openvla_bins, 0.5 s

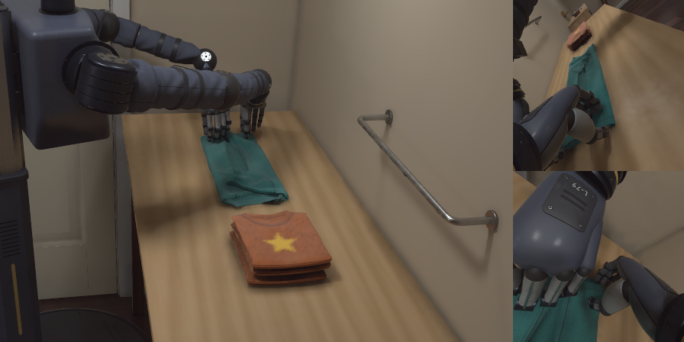R -33 -120 2061, -7 89 44, -9 -45 89, 34, tips 15 22 124, 21 71 125, 4 71 125, -12 72 122, -28 73 109. L -142 -110 2024, -6 91 41, -36 -40 84, 34, tips 15 -22 125, 21 -71 126, 4 -72 125, -13 -72 122, -28 -74 109. Camera 864, 7 -89 -46

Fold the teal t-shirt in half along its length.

128 134 131 128 128 128 91 128 128 128 128 128 128 128 128 128 128 128 128 128 128 128 128 134 131 128 128 128 90 128 128 128 128 128 128 128 128 128 128 128 128 128 128 128
